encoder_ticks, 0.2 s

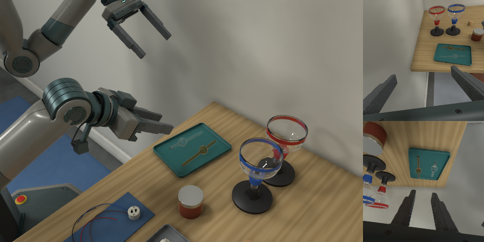R joints -9 16 -6 134 -153 71 -7, 503 -168 165, 68 39 -62, -46 89 5, 37. L joints 0 -2 13 132 38 -95 141, 523 168 202, 60 -52 -61, -66 -75 -1, 128. Torso joints 828. Camera 451 -780 690, 12 75 -65, 99 -16 0
1944,2228,1982,3576,310,2857,1969,37,2052,2023,2200,3554,2482,971,3654,128,828

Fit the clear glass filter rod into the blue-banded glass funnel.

1943,2195,1913,3488,255,2780,1910,37,2052,2023,2200,3554,2483,971,3654,128,828
